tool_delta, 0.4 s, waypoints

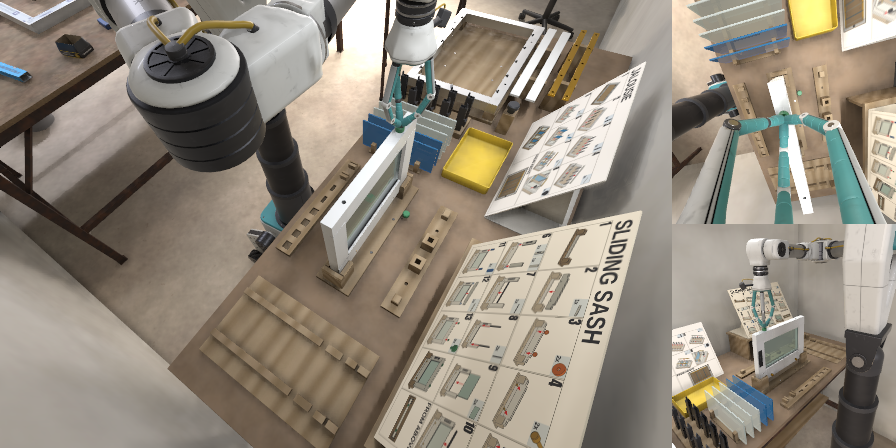R 102 479 527, 0 100 -1, 22 -1 -98, 0, tips 0 -5 200, 4 3 200, -6 3 200. Base. Camera 1590, -6 86 51, 100 7 0

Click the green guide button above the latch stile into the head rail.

R500500509500500500500t500506498i493494497m506496498 B500500500
